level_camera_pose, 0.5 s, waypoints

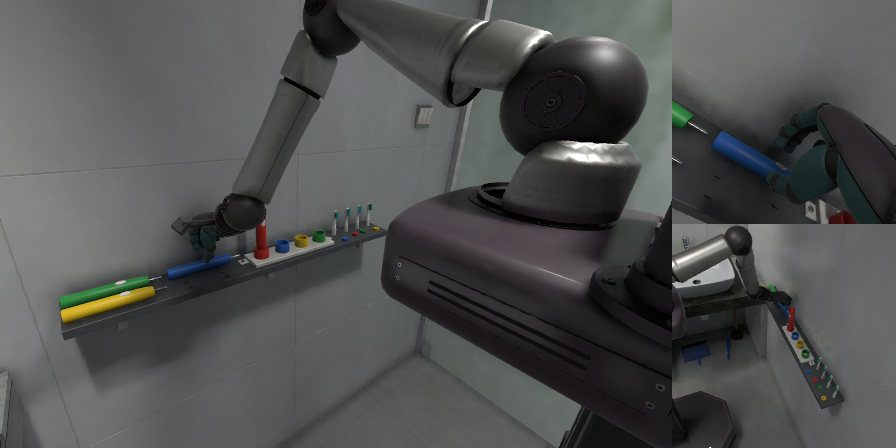R -295 354 678, -26 93 24, -62 -36 70, 31, tips 15 24 124, 24 70 126, 6 70 125, -10 40 66, -21 39 60. Base. Camera 415, 2 37 93, 100 -6 0
R426588420474593524438464570031t500500500i500500500m500500500r500500500l500500500 B500500500

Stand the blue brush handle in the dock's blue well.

R424598423474593524438464570029i500499500m500499500r500500499
